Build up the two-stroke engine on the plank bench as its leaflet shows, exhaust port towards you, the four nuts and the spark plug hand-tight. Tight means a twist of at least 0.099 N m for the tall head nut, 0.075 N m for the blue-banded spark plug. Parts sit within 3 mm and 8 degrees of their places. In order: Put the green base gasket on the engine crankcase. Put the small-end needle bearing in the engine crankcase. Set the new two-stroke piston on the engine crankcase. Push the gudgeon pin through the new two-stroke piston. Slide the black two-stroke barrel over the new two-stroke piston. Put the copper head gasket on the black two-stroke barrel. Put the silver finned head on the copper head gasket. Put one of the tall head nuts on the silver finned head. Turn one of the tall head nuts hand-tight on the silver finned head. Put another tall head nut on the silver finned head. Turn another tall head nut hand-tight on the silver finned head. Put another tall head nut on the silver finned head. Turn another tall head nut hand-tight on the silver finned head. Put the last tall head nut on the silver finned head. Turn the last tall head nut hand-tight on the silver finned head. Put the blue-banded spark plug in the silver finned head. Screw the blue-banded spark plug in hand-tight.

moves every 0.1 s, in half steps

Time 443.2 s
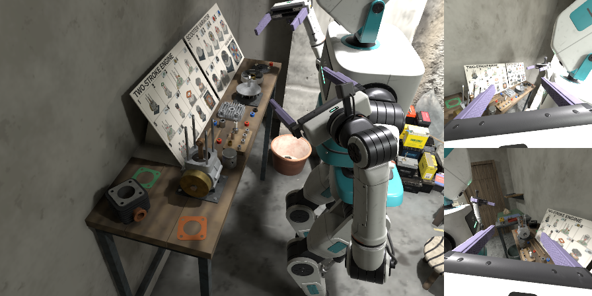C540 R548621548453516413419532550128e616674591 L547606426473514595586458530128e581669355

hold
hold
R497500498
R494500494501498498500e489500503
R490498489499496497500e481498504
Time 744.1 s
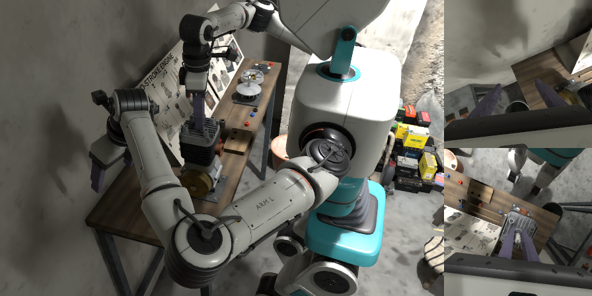C540 R488647446500600500495500400019e528593508 L436653403465591523555500584093e494610322

R499498502500504500500
R499498502500536500500e504488500
R499500502500578500500
R499500502500602500500
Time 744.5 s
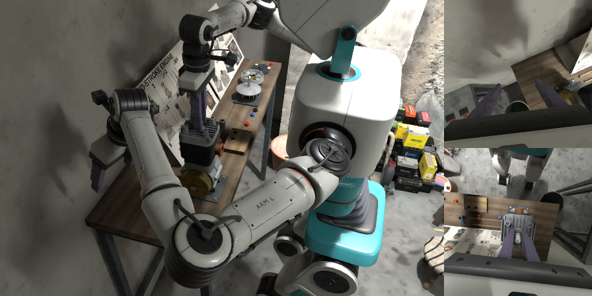C540 R488647446500600500457500410019e529591508 L436653403465591523555500584093e494610322

R501500503500608500500
R501500503500608500500e511476497
R500500504500608500500
R501500506500608500500
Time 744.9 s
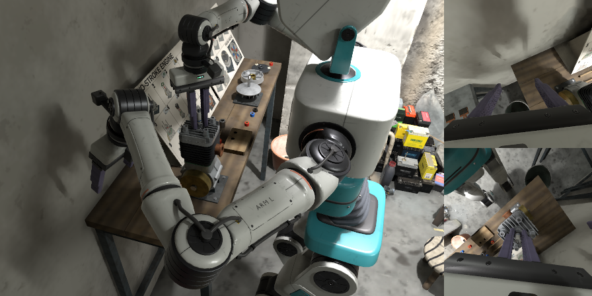C540 R487647446500600500405500469019e531587507 L436653402465591523555500584093e494610322

R501500506500608500500
R502500504500606500500
R504500505500606500500e515472495
R504500505500608500500
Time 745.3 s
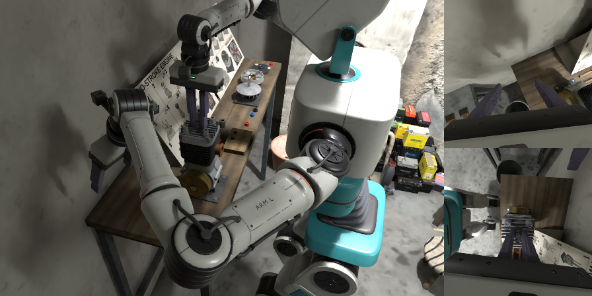C540 R487647446500600500412500547019e533582506 L436653403465591523555500584093e494610322

R504500505500608500500
R504500505500608500500
R507500504500608500500
R507500504501606498500
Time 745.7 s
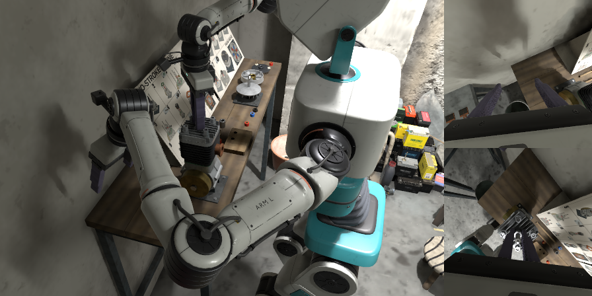C540 R487647446500600499474501597019e536577504 L436653403465591523555500584093e494610322

R507500504501606498500e517468480
R508500503501608498500
R508500503501608498500
R506500501501606498500
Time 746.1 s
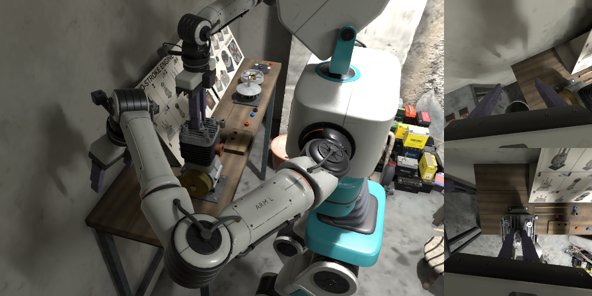C540 R487647446499600500552500585019e539571500 L436653403465591523555500584093e494610323

R507500500501606498500
R507500500501608498500
R506500499501608498500
R506500499501606498500
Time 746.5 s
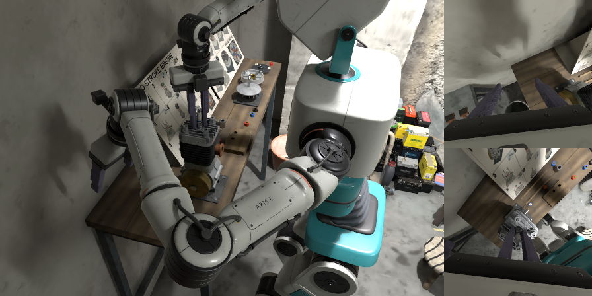C540 R487647447500600500598500521019e543565495 L436653403465591523555500584093e494610323

R506500499500606500500e522474464
R504500498500608500500
R504500498500604500500
R503500499500570500500
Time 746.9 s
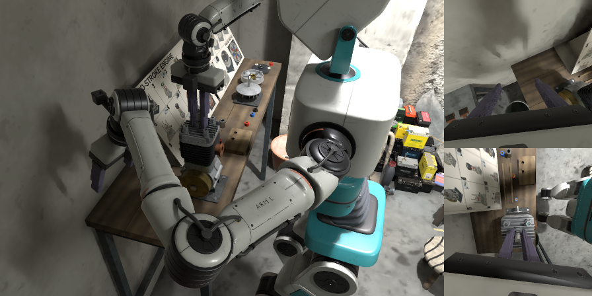C540 R487647447500600501585500447019e547561487 L436653403465591523555500584093e494610323

R501500498500528500500
hold
hold
R501500498500498500510
hold
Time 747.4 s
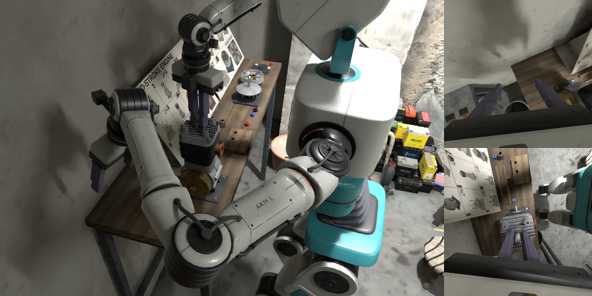C540 R487647447500600501582500442019e548560486 L436653403465591523555500584093e494610322

hold
hold
R499500502500498500500
R499500502500464500500
